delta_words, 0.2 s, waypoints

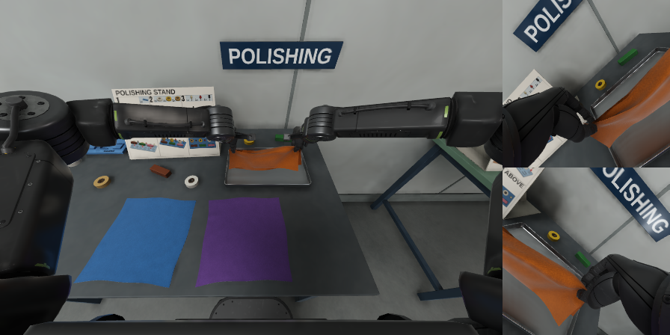R 157 399 449, 0 100 6, 0 -6 100, 3, tips 13 33 103, 18 46 105, 4 50 105, -10 42 102, -24 44 91. L -64 399 448, 0 100 6, 0 6 -100, 0, tips 14 -29 104, 16 -42 105, 6 -38 53, -8 -36 47, -18 -35 43. Base. Head 0 48. Camera 565, 0 75 67, 100 0 0

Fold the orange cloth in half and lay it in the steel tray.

R right 8 down 5 away 38 tipaway 3 close 3t501510496i499493497m499497499r500500500l500501500 L right 7 down 5 away 38 tipaway 3t501486495i500513494m500500500r500501501l500500500 B500500500
